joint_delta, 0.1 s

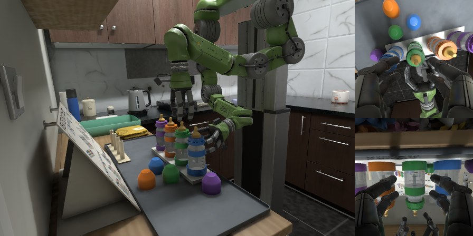R joints -78 -3 8 77 77 92 157, 393 132 77, 96 -1 -28, 1 100 0, 65, tips 19 -41 147, 18 40 147, -18 41 147, -18 -41 146. L joints -9 -29 90 54 65 -154 149, 450 139 203, 0 0 -100, -26 -96 0, 56, tips 19 36 146, 18 -36 147, -18 -36 146, -18 36 146. Torso joints 830. Base. Camera 804 759 354, -46 -86 -22, -87 48 -5

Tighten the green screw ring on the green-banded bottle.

R500503496500500499502499t500500500i500500500m500500500r500500500 L492496514480479526655501t500500500m500500500r500500500 T501 B500500500
